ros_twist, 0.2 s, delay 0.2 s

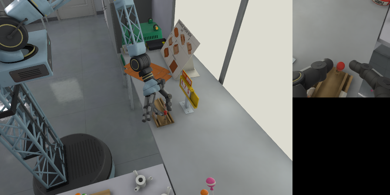R 639 -310 112, 19 -68 -71, -94 -34 7, 31, tips 0 -28 176, 30 124 157, 0 26 178, -30 119 162. Base. Camera 322 -916 844, 25 69 -68, 93 -37 -4

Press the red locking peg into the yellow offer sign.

twist: {linear: {x: 0.000, y: 0.000, z: 0.000}, angular: {x: 0.00, y: 0.00, z: 0.00}}
gripper: {position: 0.031}
thumb: {thumb_x: 0.000, thumb_y: 0.000, thumb_z: 0.000}
index: {index_x: 0.000, index_y: 0.000, index_z: 0.000}
middle: {middle_x: 0.000, middle_y: 0.000, middle_z: 0.000}
ring: {ring_x: 0.000, ring_y: 0.000, ring_z: 0.000}
cmd_vel: {linear: {x: 0.000, y: 0.000}, angular: {z: 0.00}}
